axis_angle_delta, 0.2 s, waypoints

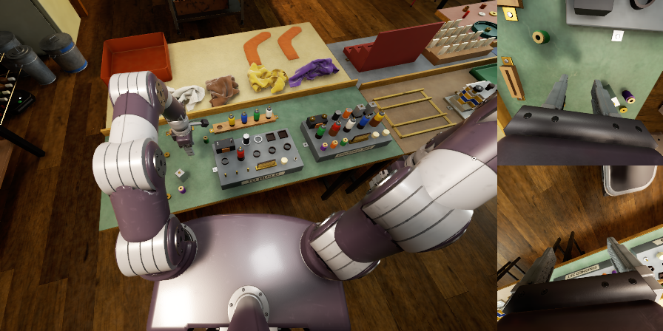R 263 -455 238, 1 -1 -100, 0 100 -1, 94. L 494 250 100, -1 0 -100, -99 -14 1, 45. Base. Head 0 62. Camera 7 -1 860, 47 0 -88, 0 -100 0

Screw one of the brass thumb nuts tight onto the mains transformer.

right position: 0.0 0.0 0.0; rotation: -0.57 -0.82 -0.10 0.1
left position: 0.7 5.3 -2.0; rotation: 0.18 0.03 0.98 2.8
base: 0.0 0.0 0.0
head: -0.1 0.0
